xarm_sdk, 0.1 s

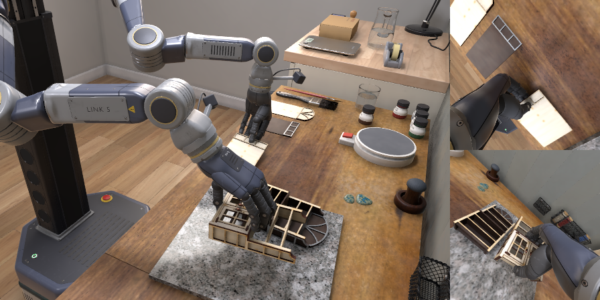R 706 -219 98, 6 2 -100, 99 16 6, 60, tips 15 9 124, 21 84 125, 4 84 125, -13 84 121, -28 83 109. L 583 132 33, 0 -70 -71, -1 -71 70, 2, tips 15 -39 123, 20 -57 126, 3 -55 125, -13 -55 123, -28 -53 109. Camera 891 -687 548, -36 76 -54, 89 46 5
right.set_servo_cartesian([706.5, -219.1, 97.8, 176.7, -0.4, 99.0])
right.set_gripper_position(533)
right.move_thumb(15.1, 8.6, 124.0)
right.move_index(20.5, 83.8, 125.3)
right.move_middle(4.1, 83.8, 125.5)
right.move_ring(-12.8, 83.7, 121.4)
right.move_little(-27.5, 83.4, 109.0)
left.set_servo_cartesian([583.0, 132.0, 32.7, 135.6, -0.4, -0.1])
left.set_gripper_position(17)
left.move_thumb(14.7, -39.3, 123.4)
left.move_index(19.8, -57.2, 126.0)
left.move_middle(3.3, -55.1, 125.4)
left.move_ring(-13.0, -54.7, 122.8)
left.move_little(-28.1, -52.5, 109.2)

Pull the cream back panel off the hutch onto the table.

right.set_servo_cartesian([718.1, -223.4, 84.8, 177.0, 0.0, 93.0])
right.set_gripper_position(397)
right.move_thumb(14.3, 50.7, 115.0)
right.move_index(21.1, 60.3, 122.2)
right.move_middle(4.6, 69.8, 123.1)
right.move_ring(-12.1, 76.8, 121.4)
right.move_little(-27.8, 79.4, 109.9)
left.set_servo_cartesian([582.6, 131.7, 31.8, 136.1, -0.1, -0.1])
left.set_gripper_position(0)
left.move_thumb(14.9, -54.7, 117.7)
left.move_index(19.9, -40.2, 119.0)
left.move_middle(4.1, -47.5, 121.4)
left.move_ring(-12.1, -49.2, 120.6)
left.move_little(-26.9, -50.7, 108.5)
